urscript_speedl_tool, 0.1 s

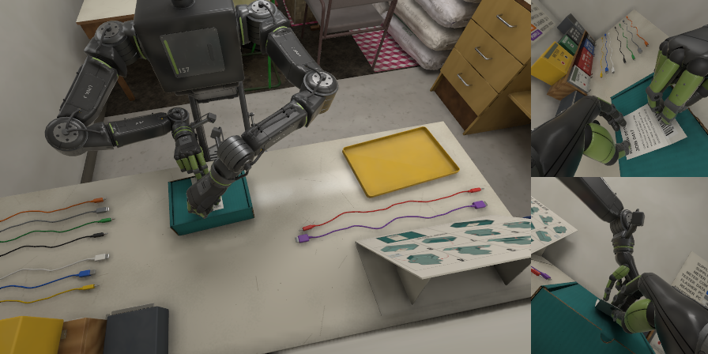R -212 653 402, 30 62 -73, 25 -78 -57, 0, tips 15 42 124, 24 52 124, 4 52 125, -10 43 56, -22 42 51. L -190 657 317, 0 100 1, 92 0 39, 23, tips 15 -28 124, 23 -66 126, 6 -66 125, -10 -41 66, -21 -39 60. Base. Camera 755, -4 85 52, 100 5 0

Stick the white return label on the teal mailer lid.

speedl(in_tool([0.004, 0.001, 0.000, 0.00, 0.00, 0.00]), a=5) # right
rq_move(255) # right
set_thumb([0.000, 0.000, 0.000]) # right
set_index([0.000, 0.000, 0.000]) # right
set_middle([0.000, 0.000, 0.000]) # right
set_ring([0.000, 0.000, 0.000]) # right
set_little([0.000, 0.000, 0.000]) # right
speedl(in_tool([0.005, -0.003, 0.042, 0.00, 0.00, 0.00]), a=5) # left
rq_move(194) # left
set_thumb([0.000, 0.000, 0.000]) # left
set_index([0.000, 0.000, 0.000]) # left
set_middle([0.000, 0.000, 0.000]) # left
set_ring([0.000, 0.000, 0.000]) # left
set_little([0.000, 0.000, 0.000]) # left
set_base([0.000, 0.000, 0.00])
